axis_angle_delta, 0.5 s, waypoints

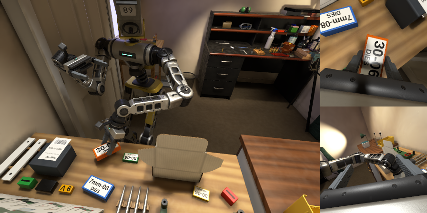R 424 53 350, 3 100 -7, 99 -4 -10, 110. L 572 165 62, 43 -25 -87, -50 -87 0, 55. Base. Camera 879 553 641, -73 -31 -61, -41 91 2

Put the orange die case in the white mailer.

right position: 0.0 0.0 0.0
left position: -4.8 15.3 6.4; rotation: 0.00 0.00 -1.00 22.4; gripper: 4.9
base: 0.0 0.0 0.0
